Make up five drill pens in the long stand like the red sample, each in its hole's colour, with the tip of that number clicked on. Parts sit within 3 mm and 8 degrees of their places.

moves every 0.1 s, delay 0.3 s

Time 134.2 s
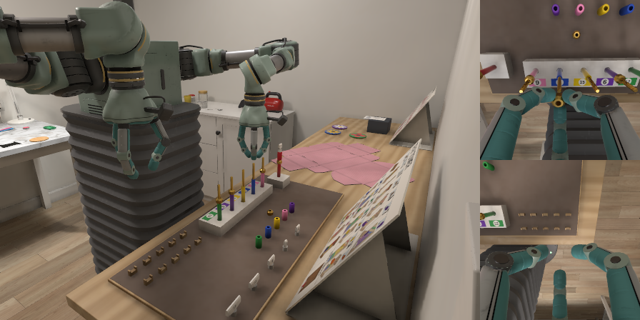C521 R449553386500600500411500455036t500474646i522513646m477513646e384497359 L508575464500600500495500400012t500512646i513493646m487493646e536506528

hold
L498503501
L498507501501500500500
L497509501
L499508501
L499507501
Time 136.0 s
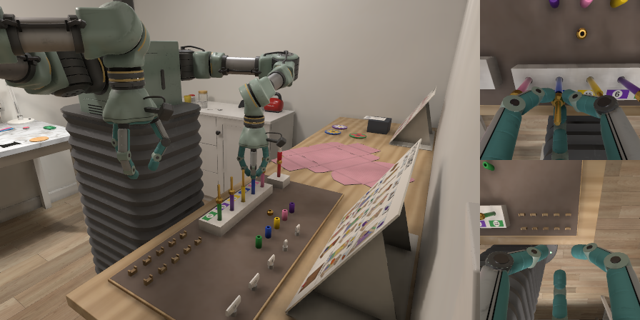C521 R449553386500600500411500455036t500474646i522513646m477513646e384497359 L508591464500600501495501400012t500512646i513492647m487493646e537516526

hold
Lt500494497i491505495m508504496
Lt500499500i499500500m500501500
Lt500502500i501499500m499499500
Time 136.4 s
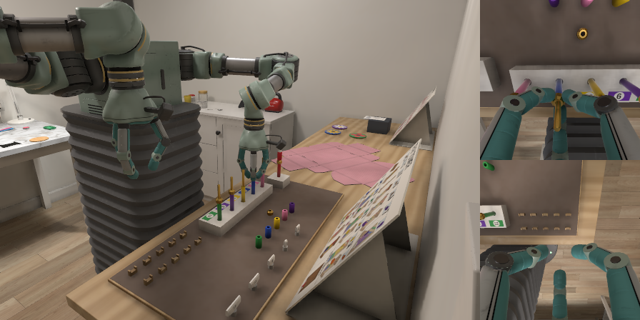C521 R449553386500600500411500455036t500474646i522513646m477513646e384497359 L508592464500600501495501400012t500512646i513492647m487492646e537517526

Lt500503500i502499500m498499500
Lt500504500i503498500m497498500
Lt500509500i507496500m493496500
Lt500514500i510494500m489494500
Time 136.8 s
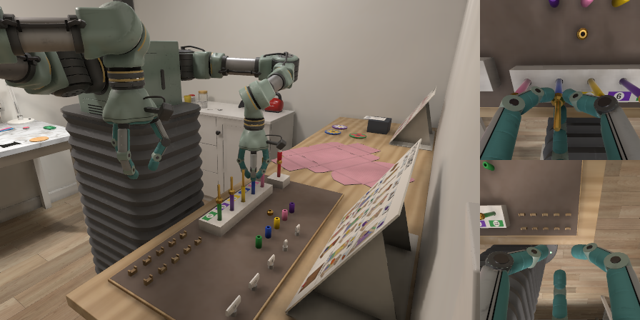C521 R449553386500600500411500455036t500474646i522513646m477513646e384497359 L508591464500600501495501400016t500514647i515491647m485492646e537517526

Lm492495500
hold
hold
hold
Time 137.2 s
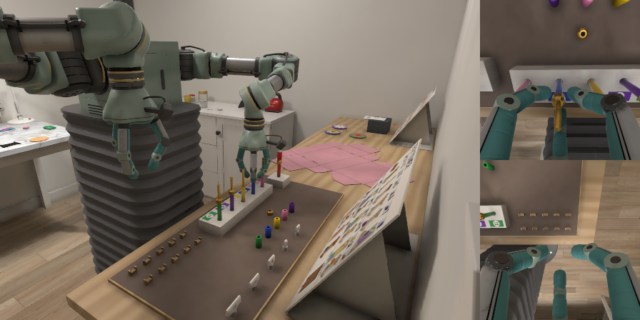C521 R449553386500600500411500455036t500474646i522513646m477513646e384497359 L508592464500600501495501400035t500525646i522487647m478487646e537517526

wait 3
L499493502
L499483502
L500467501
L500452500500499500500
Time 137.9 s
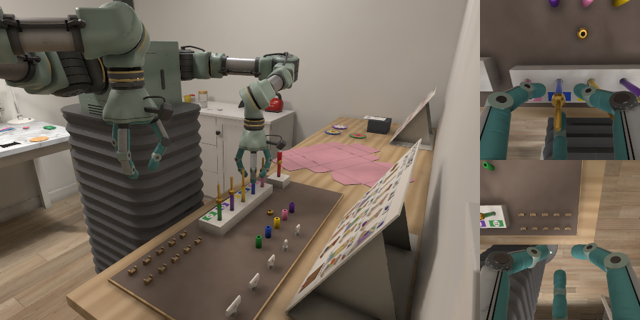C521 R449553386500600500411500455036t500474646i522513646m477513646e384497359 L508592464500600501495501400043t500529646i525485647m475485646e537517526

L506456491500496499500
L515476476499492500500
L523507464500489500500
L525533461500488500500
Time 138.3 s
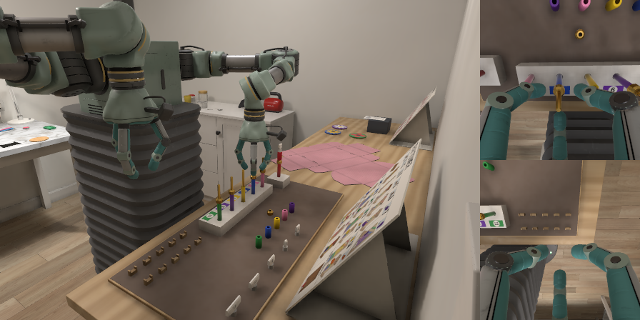C521 R449553386500600500411500455036t500474646i522513646m477513646e384497359 L508580464500600501495501400043t500529646i525485647m475485646e536508526

L522549466500488500500
L517555474499488500500
L511551483499490499500
L506543492499492499500
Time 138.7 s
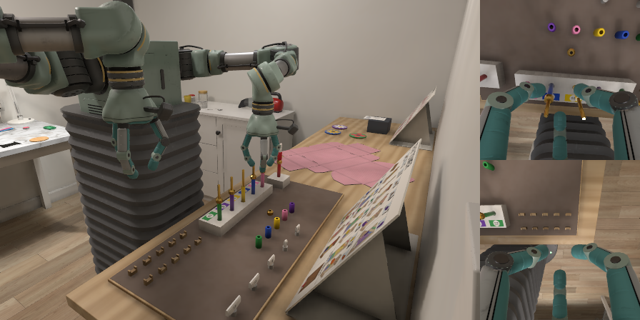C521 R449553385500600500411500455036t500474646i522513646m477513646e384497359 L517585450500600501509501400043t500529646i525485647m475485646e535513517

L502529497499495499500
L501515500
hold
hold
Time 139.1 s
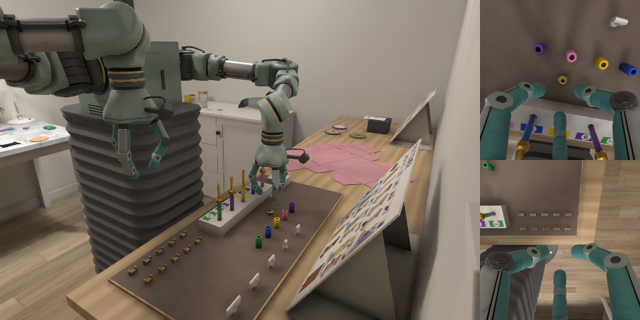C521 R449553386500600500411500455036t500474646i522513646m477513646e384497359 L520600446500600501519501402043t500529646i525485647m475485646e533524512

hold
L499510500t500496500i496503499m503502500
L499520499499499500500i495503499m504502500
L499525499t500496500m504502500
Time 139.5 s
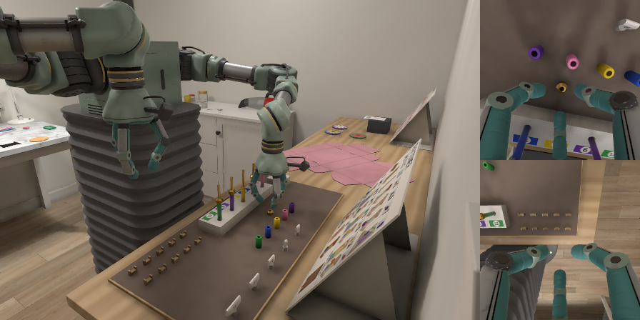C521 R449553385500600500411500455036t500474646i522513646m477513646e384497359 L520603445500600500521500402043t500529646i525485647m475485646e533525512

L499520500t500496500i496503500m504502500
L500512501t500496500i496502500m504502500
Lt500496500i497502500m504502500
Lt500496500i496502500m504503500
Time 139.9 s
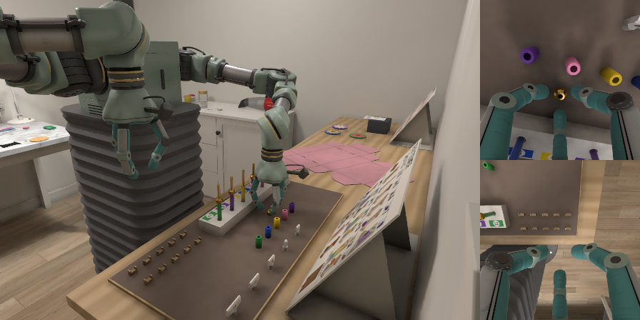C521 R449553385500600500411500455036t500474646i522513646m477513646e384497359 L520610445500600500521500402033t500524646i521488646m479487646e532530511

Lt500496500i496502500m504503500
L500500501t500496500i496502500m504503500
Lt500496500i496503500m504503500
Lt500496500i496503500m504503500
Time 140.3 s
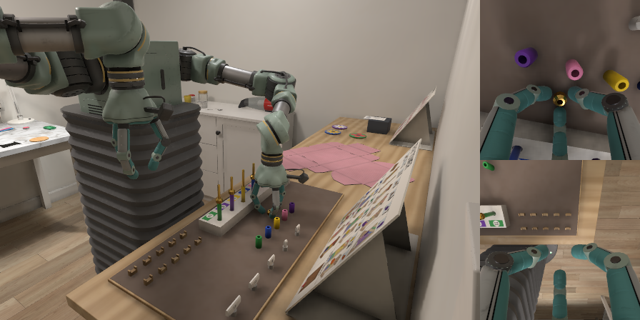C521 R449553386500600500411500455036t500474646i522513646m477513646e384497359 L520611445500600500521500402023t500519646i517490646m483490647e531531511

L500498501t500496500i496503500m505503500
L500491501t500501500i500501500m505503500
L500481501500501500500t500498499i496502498m504503498
L498466502500503500500t500492496i490506494m510506494
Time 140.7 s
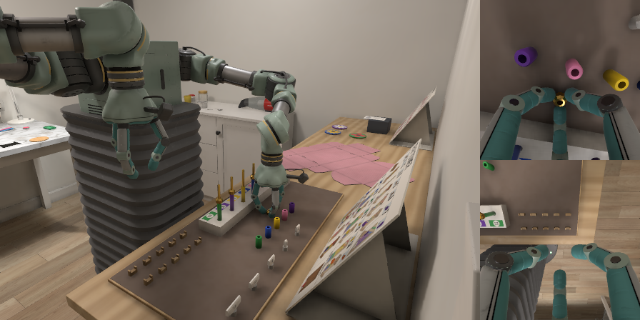C521 R449553386500600500411500455036t500474646i522513646m477513646e384497359 L520611445500600500521500402016t500516647i513492647m485491647e531531511

L496454503500506500500t500487494i484508491m513508491
L491445505500509500500t500490496i488506494m510505494
L485442507500510500500t500491496i488507494
L478442509500510500500
